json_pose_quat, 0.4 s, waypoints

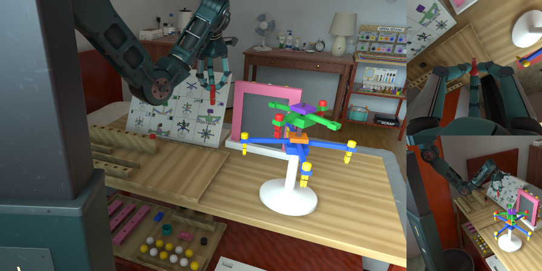R 426 -305 1073, 4 -7 -100, -99 -17 -3, 15, tips 0 -15 151, 13 7 152, -15 9 152. Base. Camera -529 -294 1340, 91 1 -42, 3 -100 3
{"arm": {"position": [0.426, -0.305, 1.073], "rotation": [0.015, 0.763, -0.645, 0.039], "gripper": 0.015, "thumb": [0.000, -0.015, 0.151], "index": [0.013, 0.007, 0.152], "middle": [-0.015, 0.009, 0.152]}, "base": [0.000, 0.000, 0.000]}

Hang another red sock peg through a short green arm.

{"arm": {"position": [0.359, -0.443, 1.133], "rotation": [0.028, 0.709, -0.703, 0.038], "gripper": 0.000, "thumb": [0.000, -0.003, 0.145], "index": [-0.004, -0.002, 0.142], "middle": [0.002, -0.001, 0.142]}}
